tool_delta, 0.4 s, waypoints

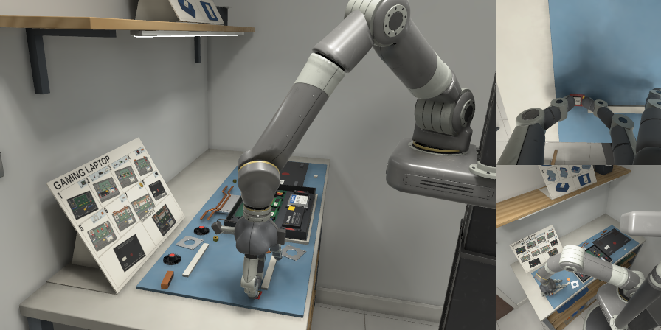R 28 561 790, 0 100 -1, 27 1 96, 11, tips 0 -18 176, 30 122 159, 0 16 178, -30 125 157. Base. Camera 593, 1 32 95, 100 -2 0

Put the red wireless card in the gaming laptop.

R499500502500500500489t500504500i500503497m500495500r500500501 B500500500
